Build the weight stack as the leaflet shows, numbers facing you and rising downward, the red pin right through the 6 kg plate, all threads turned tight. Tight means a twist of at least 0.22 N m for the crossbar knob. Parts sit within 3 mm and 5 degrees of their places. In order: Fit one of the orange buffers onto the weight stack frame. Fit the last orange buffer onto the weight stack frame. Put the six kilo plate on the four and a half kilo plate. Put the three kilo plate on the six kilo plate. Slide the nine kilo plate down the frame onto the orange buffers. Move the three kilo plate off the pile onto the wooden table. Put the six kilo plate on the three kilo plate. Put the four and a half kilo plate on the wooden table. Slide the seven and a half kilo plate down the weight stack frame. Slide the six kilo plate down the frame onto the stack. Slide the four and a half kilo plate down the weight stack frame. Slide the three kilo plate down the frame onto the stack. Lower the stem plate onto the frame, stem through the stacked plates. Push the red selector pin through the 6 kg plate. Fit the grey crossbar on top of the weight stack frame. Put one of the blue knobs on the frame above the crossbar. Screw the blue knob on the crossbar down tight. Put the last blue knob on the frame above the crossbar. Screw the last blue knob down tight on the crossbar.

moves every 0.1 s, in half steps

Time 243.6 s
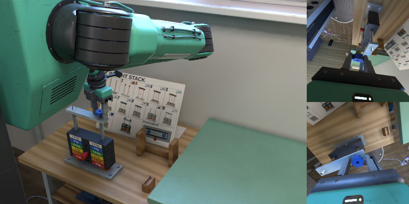C529 R447663517500600500579500439048e530579487 L405650524556577468550500587035e307633482

R501498496500394500500
R499498497499418502500
R501498498499460502500
hold
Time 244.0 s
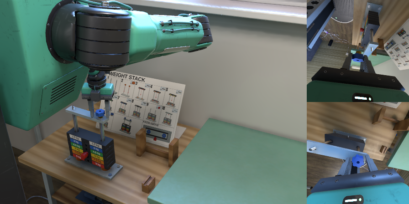C529 R447663517500600500600500490048e529574489 L405650524556577468550500587035e307633482

hold
hold
hold
Re498494503
R501498496
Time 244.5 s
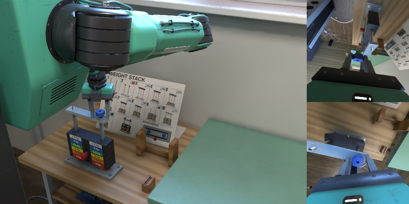C529 R447663517499600499600500491048e529574489 L405650524556577468550500587035e307633482

R501498496
hold
hold
R499498497502542501460
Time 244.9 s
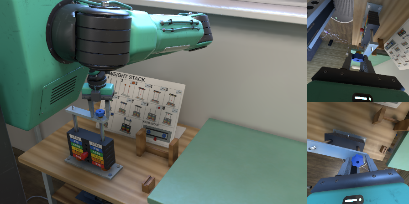C529 R447663517499600500599501488048e529574489 L405650524556577468550500587035e307633482

R499498497503586499460
R501500496500604500460
R501498498500606500500
R501498498500606500460
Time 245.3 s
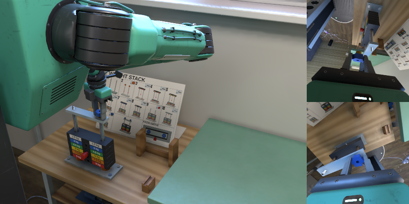C529 R447663517499600501563501422035e531581486 L405650524556577468550500587035e307633482

R502498497500606500490e504532483
R502498497500606500490
R503498495498606499490
R503498495498606499500
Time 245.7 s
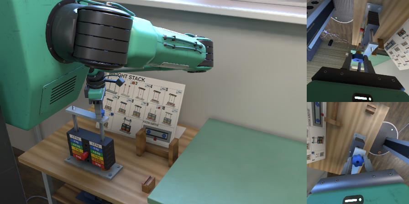C529 R447664517500600501490501401035e531589482 L405650524556577468550500587035e307633482

R503498495498604499500
R503496495500606500500e496538481
R503496492500606500500
R503496492499606502500
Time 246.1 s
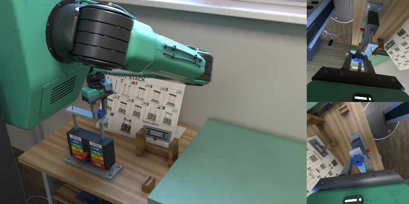C529 R447664517501600501422501438035e530598477 L405650524556577468550500587035e307633482

R501496491499606502500
R501496491499604502500e489538478
R498496492499606502500e488538479
R498496492499606502500
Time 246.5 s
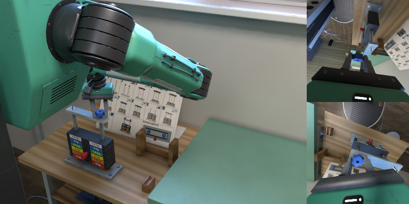C529 R448664517501600500401501512035e528607472 L405650524556577468550500587035e307633482

R498496492499604502500
R496494492499604502500
R496494492501606503500e476544471
R495494494501604503500e475542473
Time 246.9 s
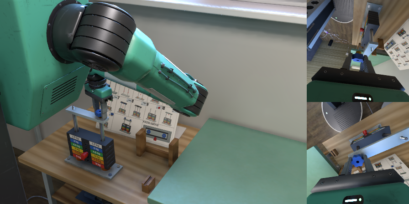C529 R448664517501600499438501578035e524617466 L405650524556577468550500587035e307633482

R495494494501604503500e472544471
R493494495501606503500e465546469
R493494495501598503500e464542471
R494494498502564501500
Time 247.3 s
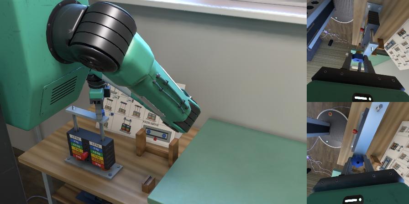C529 R447664517500600499504501600034e518626459 L405650524556577468550500587035e307633482

hold
R499494497500506500500
hold
R498494496500502500522
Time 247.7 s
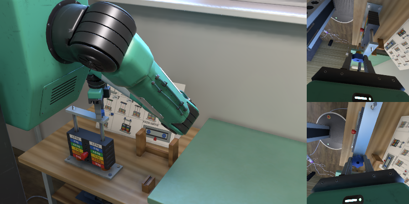C529 R448664517500600499508501600034e517628458 L405650524556577468550500587035e307633482

hold
hold
R501498498
R501494498
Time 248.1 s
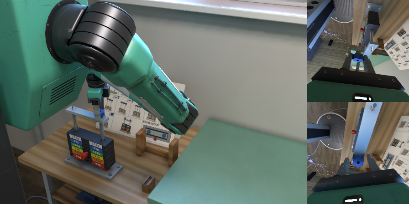C529 R447663517500600499509501600056e516628458 L405650524556577468550500587035e307633482

R501470498
R503446495501500503519
R515438481506500512500
R529444464512500521500
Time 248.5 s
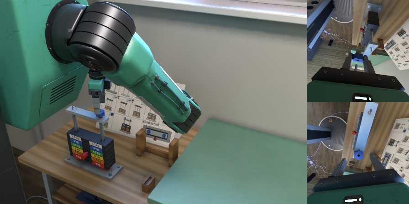C529 R449653515494600503509498600075e518627458 L405650524556576468550500587035e307633483

R540462452515500527500e568502418
R544478450517500531500e572502399
R541490455516500530500
R529496464513500523500
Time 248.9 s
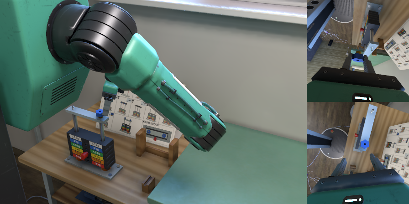C529 R457648506475596513510489599075e532627438 L405650524556577468550500587035e307633482

R515498479505500513500
hold
R500498500500500500500
hold
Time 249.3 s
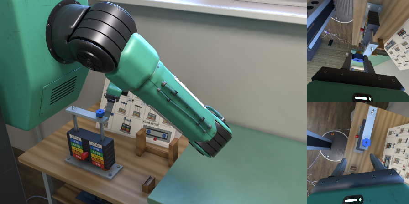C529 R459648504470594516511487599075e535627431 L405650524556577468550500587035e307633483

hold
hold
L523504509
L544510521
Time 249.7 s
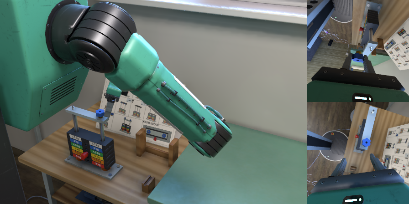C529 R459648504470594516511487599075e535627431 L408651525556577468550500587035e309634484

L557512530
L558512528
L544514521
L528516512
